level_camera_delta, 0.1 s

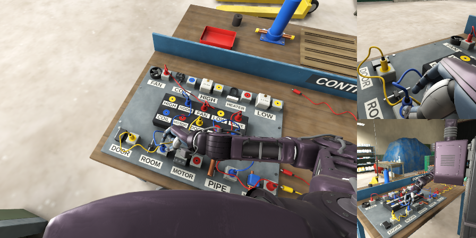R -44 526 182, -59 78 -22, -35 0 94, 12, tips 13 22 105, 13 57 106, 5 37 62, -8 33 55, -18 33 50. Base. Head 0 62. Camera 608, 0 88 47, 100 0 0

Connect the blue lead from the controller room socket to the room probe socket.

R501501501500500500499t500500500i499499499m500500500r500501500l500500500 E501500
